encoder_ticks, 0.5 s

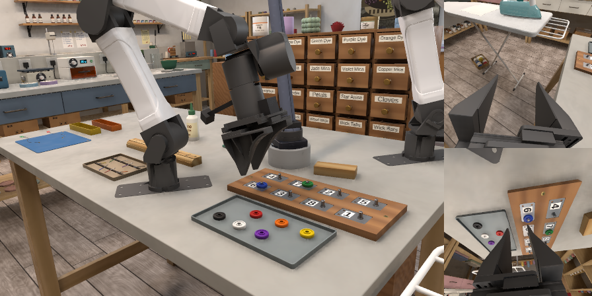R joints 60 -25 137 51 96 20, 158 -139 60, 24 19 -95, -63 78 0, 35. L joints -67 -15 153 47 24 73, 273 360 114, 82 -39 -41, -50 -85 -19, 75. Camera 783 -287 290, -95 15 -29, 17 98 -5
2728,1764,3612,2626,3143,2276,35,1287,1880,3787,2583,2325,2874,75

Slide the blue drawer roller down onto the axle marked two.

2755,1773,3626,2604,3162,2241,35,1287,1880,3787,2583,2325,2874,75
